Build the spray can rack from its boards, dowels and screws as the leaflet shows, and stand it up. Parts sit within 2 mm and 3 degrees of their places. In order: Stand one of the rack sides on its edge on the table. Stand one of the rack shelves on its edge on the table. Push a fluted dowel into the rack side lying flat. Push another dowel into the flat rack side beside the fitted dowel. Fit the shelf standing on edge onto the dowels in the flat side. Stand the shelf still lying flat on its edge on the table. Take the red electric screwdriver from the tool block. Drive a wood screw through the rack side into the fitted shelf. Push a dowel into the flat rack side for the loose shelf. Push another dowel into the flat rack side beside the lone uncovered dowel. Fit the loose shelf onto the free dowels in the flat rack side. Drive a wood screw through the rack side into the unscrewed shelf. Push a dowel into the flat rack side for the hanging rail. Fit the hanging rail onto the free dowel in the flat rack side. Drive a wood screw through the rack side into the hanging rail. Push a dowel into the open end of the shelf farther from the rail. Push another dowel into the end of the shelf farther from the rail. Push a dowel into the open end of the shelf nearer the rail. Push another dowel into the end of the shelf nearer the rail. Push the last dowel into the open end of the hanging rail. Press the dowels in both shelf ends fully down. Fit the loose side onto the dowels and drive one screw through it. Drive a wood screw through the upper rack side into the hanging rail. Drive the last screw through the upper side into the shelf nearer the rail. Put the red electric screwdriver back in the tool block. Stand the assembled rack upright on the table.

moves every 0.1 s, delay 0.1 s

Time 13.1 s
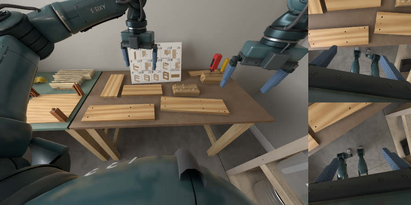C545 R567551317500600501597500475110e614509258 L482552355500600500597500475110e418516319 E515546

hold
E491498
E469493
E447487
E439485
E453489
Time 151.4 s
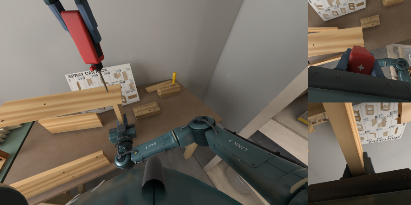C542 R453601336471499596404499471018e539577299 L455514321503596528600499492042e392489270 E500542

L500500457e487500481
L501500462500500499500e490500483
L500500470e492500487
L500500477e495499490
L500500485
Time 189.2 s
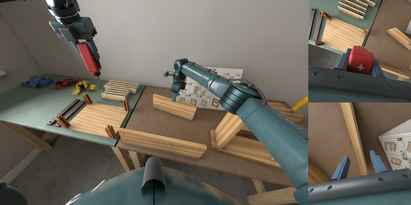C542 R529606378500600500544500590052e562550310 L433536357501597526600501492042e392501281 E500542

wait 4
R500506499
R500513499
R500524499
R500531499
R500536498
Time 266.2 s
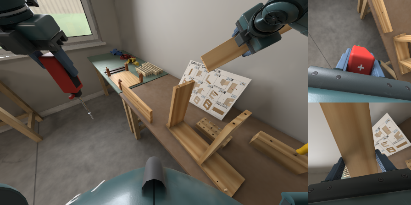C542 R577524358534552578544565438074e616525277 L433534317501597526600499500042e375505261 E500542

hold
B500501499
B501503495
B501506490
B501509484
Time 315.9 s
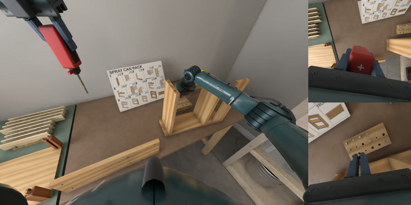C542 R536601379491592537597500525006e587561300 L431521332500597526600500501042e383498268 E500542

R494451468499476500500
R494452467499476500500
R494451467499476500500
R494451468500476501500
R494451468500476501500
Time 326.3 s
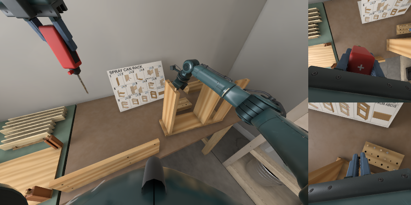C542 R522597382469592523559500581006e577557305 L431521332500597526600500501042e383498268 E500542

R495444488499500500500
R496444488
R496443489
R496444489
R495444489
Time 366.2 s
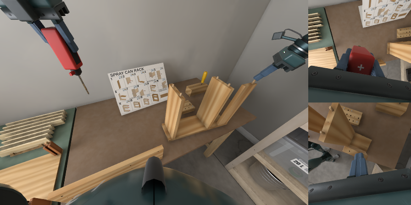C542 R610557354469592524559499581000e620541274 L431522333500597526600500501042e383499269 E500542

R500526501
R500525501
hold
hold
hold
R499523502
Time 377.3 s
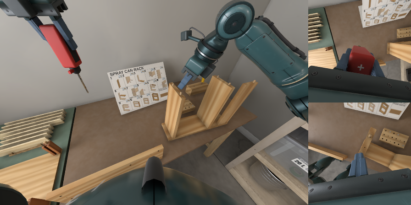C542 R521554331470593522559500581000e598542297 L431521332500597526600500501042e383498268 E500542

hold
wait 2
R500507500
R501514500
R501517500
R500516499
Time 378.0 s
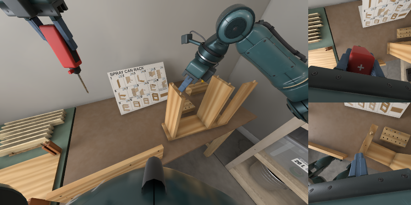C542 R521557330470593522559500581000e599544296 L431521332500597526600500501042e383498268 E500542

R500518499
R500523499
R500524499
hold
hold
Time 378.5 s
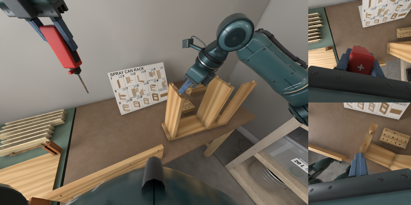C542 R522559330468591525559498581000e601546295 L431521333500597526600500501042e383498269 E500542

hold
hold
R499512501
R498501501
R497491502
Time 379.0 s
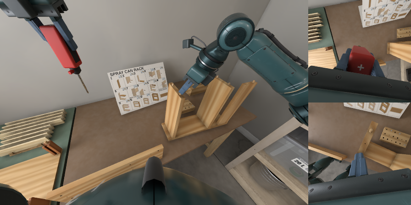C542 R522559330469592523559499581000e601545295 L431521333500597526600500501042e383498269 E500542

R498483502e496487504
R499485499
R500493499
hold
hold
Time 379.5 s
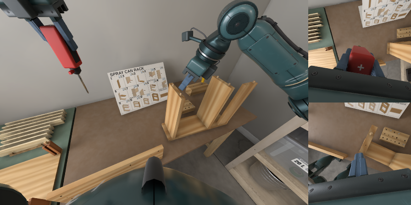C542 R521554330470593522559500581000e599542296 L431521332500597526600500501042e383498268 E500542

B499500500
B491503500
B477509500
B462515500
B453519500
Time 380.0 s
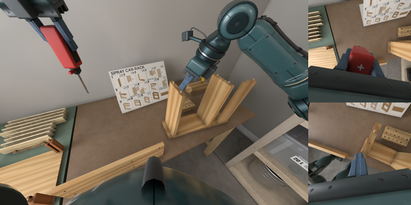C542 R521554330470593521559500581000e599542297 L431522332499597525600500501042e383498269 E500542

B452519500
B459517500
B473511500
hold
hold
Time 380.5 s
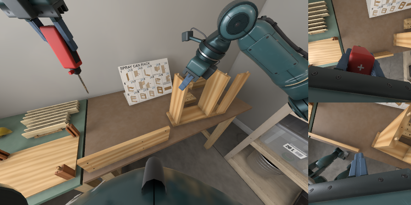C541 R521554330470593522559499581000e600542297 L431521333500596526600500501042e384498270 E500542

hold
hold
hold
R500500499
hold
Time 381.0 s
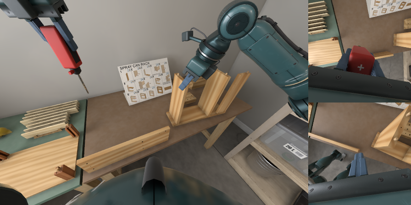C542 R521554330470593522559500581000e599542296 L431521332500597526600500501042e383498269 E500542

hold
hold
R493507496500496498540
R484516492500491497540
R473526488499486495540
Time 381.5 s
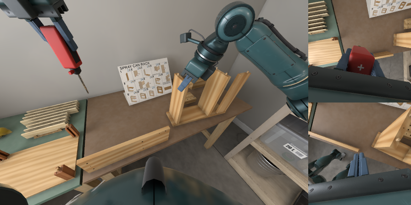C542 R520556329471593521556499583005e598542296 L431521332500597526600500501042e383498268 E500542

R466533484499482493540
R462537482499479492533
R461537482499479492500
R462537482499479492500
R462538482499479492500
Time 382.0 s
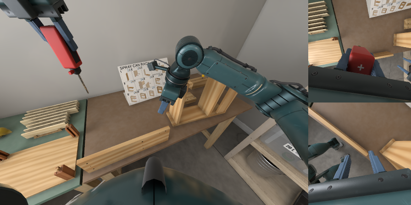C542 R502573320478597510525495597050e585548304 L431521332500597526600500501042e383498268 E500542

R463537482499479492500
R463536483500479492500
R463536483500479492500
R464535483499480493500
R467532485499482494500
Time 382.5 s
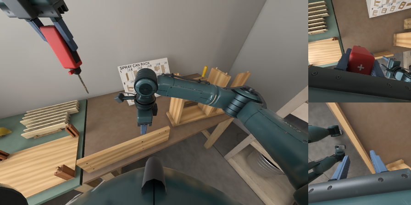C542 R482593312490600503486496599052e563554309 L431521332500597526600500501042e383498268 E500542

R471529487499484494500
R477523490500487495500
R482518491500490497500
R488512494500493498500
R493507497500496499500
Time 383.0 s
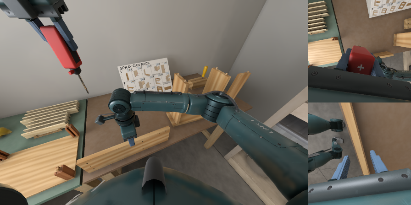C542 R469606305499600500461500592052e544558308 L431521332500597526600500501042e383498268 E500542

R497503499500498499500
hold
hold
hold
R500505500
R500513500
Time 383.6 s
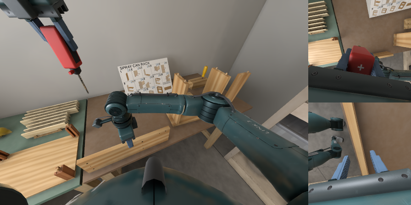C542 R468607305500600500460500592052e543558308 L431521332500597526600500501042e383498268 E500542

R500524499
R500531499e502511497
R500535499500501501500
R500534500
R500528500
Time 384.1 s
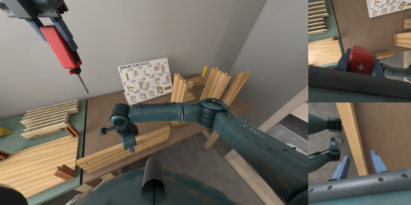C542 R468621305500600500461500592052e543563306 L431521332500597526600500501042e383498268 E500542

R500521500501500500500
R500511500
hold
R500500500
R500500500500500500460
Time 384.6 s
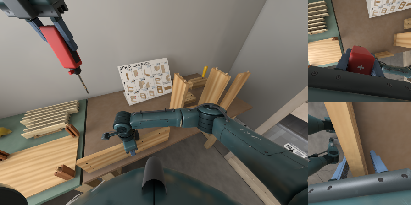C542 R468628305500600501461499592052e543568305 L431521332500597526600500501042e383498268 E500542

R500500500500500500460
R500500500500500500460
R500500499500500500462
hold
hold
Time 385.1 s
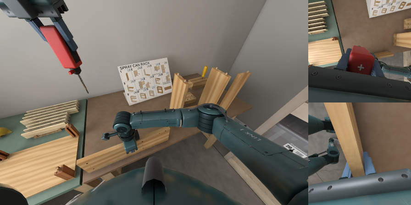C542 R468628305500600501461499592018e543568305 L431521332500597526600500501042e383498268 E500542

hold
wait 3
R500492500
R500482500
R500467501501500501500
R502456502503500502500
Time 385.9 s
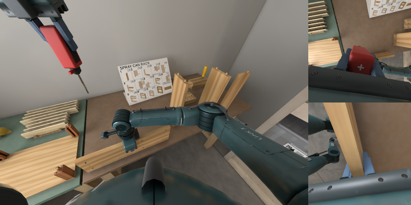C542 R468624305500600500461500592018e543566305 L431521332500597526600500501042e383498268 E500542

R504447505508500504500
R507443507513499506500
R508442508515499507500
R509442508515499507500
R508442509515499508500e516467505
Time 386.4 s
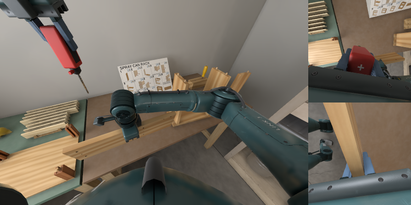C542 R471596308490598519461478590018e549554309 L431521332500597526600500501042e383498268 E500542

R508442509516499508500
R508441508516499507500
R508442507515499507500
R508441508515499507500
R509442509516500508500
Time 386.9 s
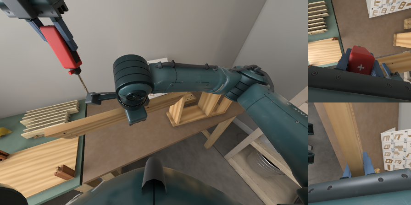C542 R475567312477586545464450579018e557538311 L431521332500597526600500501042e383498268 E500542

R511446512516500508500
R515453515516499508500
R520461521516499507500
R525469526515499507500
R530479533515500507500
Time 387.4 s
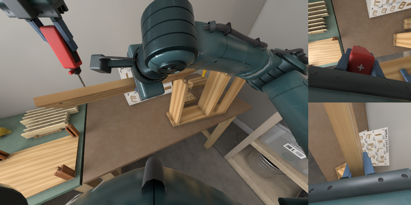C542 R483543320466567566472425560018e568527309 L431521332500597526600500501042e383498268 E500542

R534487538516500508500
R537493541516500508500
R539495542516500508500
R539495542516500507500
R539495541516500507500
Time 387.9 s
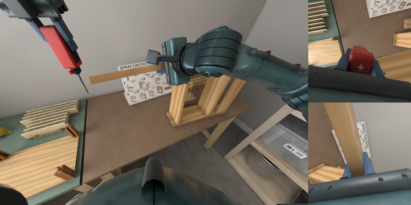C542 R501537341457540581483409537018e594537299 L431521332500597526600500501042e383498268 E500542

R539495541515500507500
R538495541515500508500
R535495537514500507500
R531496532513500506500
R525496525511500505500
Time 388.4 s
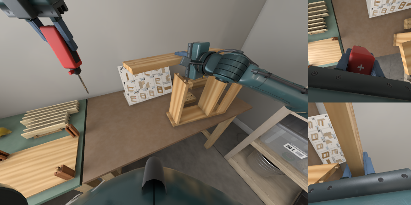C542 R521535363453510588495401509018e612550283 L431521332500597526600500501042e383498268 E500542

R519497520508500504500
R513496513505500503500
R507498507503500502500
R503498503502500501500
hold
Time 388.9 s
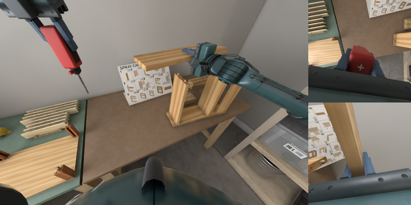C542 R528534370452501588499400500018e614553280 L431521332500597526600500501042e383498268 E500542

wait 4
R499498499
hold
hold
hold
B503498495
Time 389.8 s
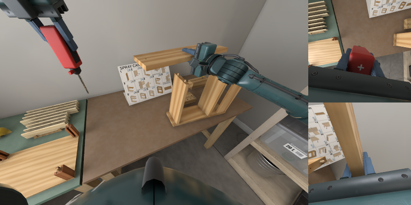C542 R527534370452501588500400500018e614553280 L431521332500597526600500501042e383498268 E500542

B512492481
B523484463
B532478448
B536475442
B534477445
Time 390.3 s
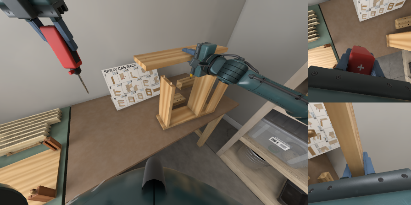C542 R528534370452501588500400500018e611553280 L431521332500597526600500501042e381498263 E500542

B526483459
B513491478
hold
hold
hold
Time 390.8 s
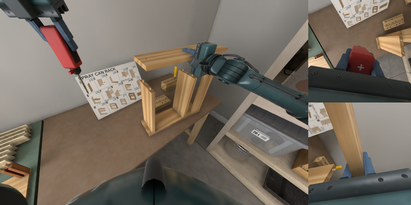C542 R527534370452500588500400500018e614553280 L431521332499597526600500501042e383498268 E500542

hold
hold
hold
hold
hold
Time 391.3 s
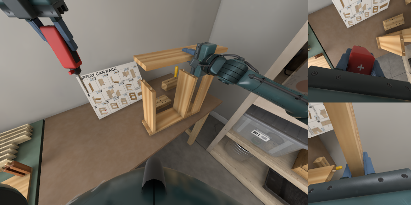C542 R527534370452500588500400500018e614553280 L431521332500597526600500501042e383498268 E500542

R500507500
R500516500
R500529500
R500535500
R499535500
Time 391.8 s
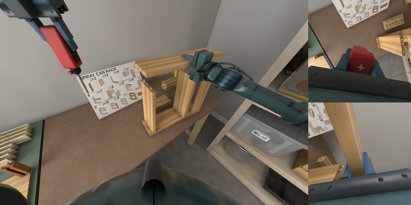C542 R528543370452500588500400500018e613557279 L431521332500597526600500501042e383498268 E500542

R499527500
R499519500
R500511500
R500504500
hold
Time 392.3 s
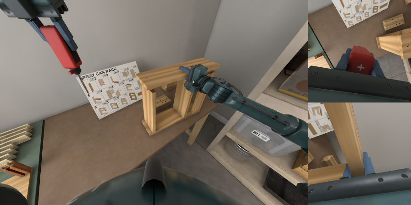C542 R527554371452500588500400500018e612566276 L431521332500597526600500501042e383498268 E500542

hold
R500503500501499501500
R500507501501498501500
R500508501500498501500
R500505500
R500505499
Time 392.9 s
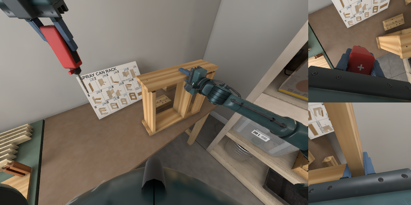C542 R527557371451499587501400500018e612568275 L431521332500597526600500501042e383498268 E500542

R500507500
R500511500500500500500
R500514500
R500514500
R500514500
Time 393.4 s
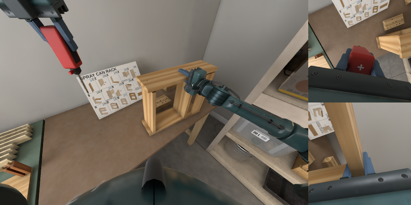C542 R527557372451498587502400499018e611570275 L431521333500597526600500501042e383498269 E500542

hold
hold
R500507500
R500502500499500499522
R500500500
R500500500500500500500
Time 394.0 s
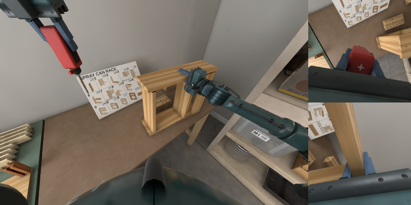C542 R527557371451500587501400500024e611569275 L431521332500597526600500501042e383498268 E500542

hold
hold
R501500500
R501500499
R504500493
R508500485
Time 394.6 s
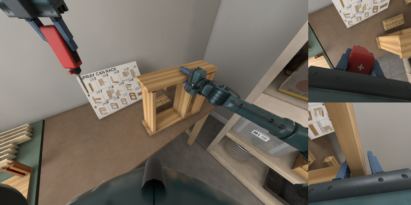C542 R527557371451499587501400500040e612569275 L431521332500597526600500501042e383498268 E500542

R515500473
R520500464
R523500459
R522500461
R517500469
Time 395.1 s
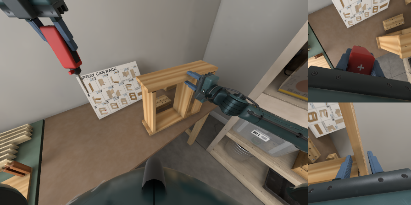C542 R536557357451499587501400500040e620566262 L431521332500597526600500501042e383498268 E500542

R511500479
R505500489
hold
hold
hold
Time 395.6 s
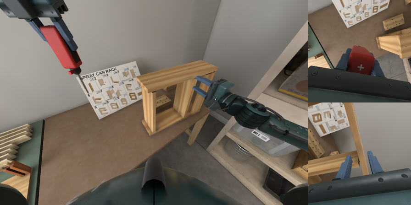C542 R541557347451499587501400500040e626562251 L431521332500597526600500501042e383498268 E500542

hold
hold
R501501501
hold
R501501500
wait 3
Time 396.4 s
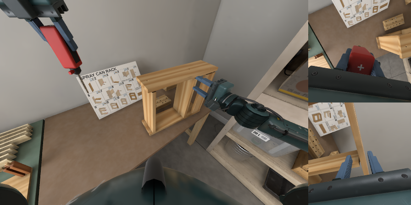C542 R541558348451499587501400500040e626562251 L431521332500597526600500501042e383498268 E500542

B501497500
B503491500
B506483500
B509477500
B512472500
B513468500
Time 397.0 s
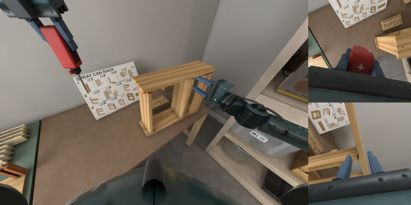C542 R541558348451499587501400500040e626562251 L431521332500597526600500501042e383498268 E500542

B514465501
B514464501
B514465500
B514466500
B513468500
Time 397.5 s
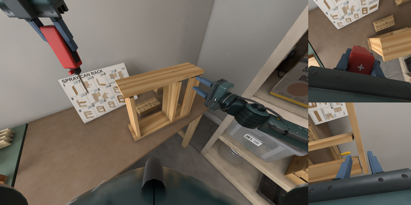C542 R541558348451499587501400500040e625562251 L431521332500597526600500501042e383498268 E500542

B511473500
B508478500
B506485500
B503491500
hold
